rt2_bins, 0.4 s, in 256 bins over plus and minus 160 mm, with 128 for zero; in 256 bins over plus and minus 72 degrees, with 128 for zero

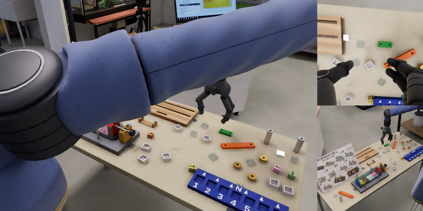R 773 -483 122, -1 0 -100, -24 -97 0, 87, tips 0 -55 177, 15 54 178, -15 54 178. Base. Camera -160 -498 727, 81 24 -53, 29 -96 2

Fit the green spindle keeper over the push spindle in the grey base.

0 152 79 98 127 128 129 109 128 128 128 128 128 128 128 128 128 128 128 128
